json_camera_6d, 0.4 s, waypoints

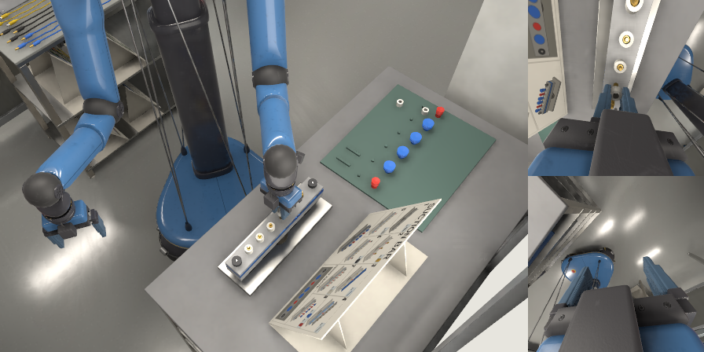R -457 150 1189, 4 54 84, -96 25 -11, 94. L 44 88 1224, 4 54 84, -74 -55 38, 20. Base. Camera 1207, -4 -54 -84
{"right": {"position": [-0.457, 0.150, 1.189], "rotation": [0.273, 0.803, -0.530, -0.961, 0.252, -0.115], "gripper": 0.094}, "left": {"position": [0.044, 0.088, 1.224], "rotation": [-0.667, 0.641, -0.379, -0.744, -0.547, 0.383], "gripper": 0.020}, "base": [0.000, 0.000, 0.000]}

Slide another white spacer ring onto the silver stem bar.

{"right": {"position": [-0.457, 0.150, 1.189], "rotation": [0.273, 0.803, -0.530, -0.961, 0.252, -0.115], "gripper": 0.094}, "left": {"position": [0.045, 0.093, 1.232], "rotation": [-0.667, 0.641, -0.379, -0.744, -0.547, 0.383], "gripper": 0.015}, "base": [0.000, 0.000, 0.000]}
